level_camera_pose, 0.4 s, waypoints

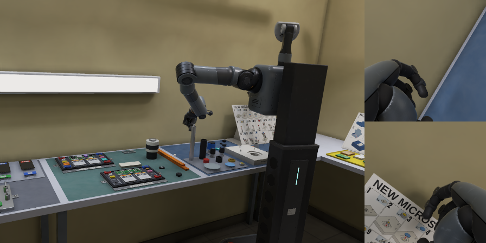R 536 264 2185, 0 100 -1, -54 1 84, 16, tips 17 24 108, 26 69 109, 6 44 75, -13 40 67. L 75 452 1869, -19 98 2, 20 6 -98, 16, tips 17 -24 107, 26 -69 109, 6 -44 75, -13 -40 67. Base. Camera 588, 2 21 98, 100 -8 0
R634566796500600499446501584016t500500500i500500500m500500500r500500500 L519613717481598502520506402016t500500500i500500500m500500500r500500500 B500500500

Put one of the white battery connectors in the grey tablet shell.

L539622744483598510475506403016i499500500
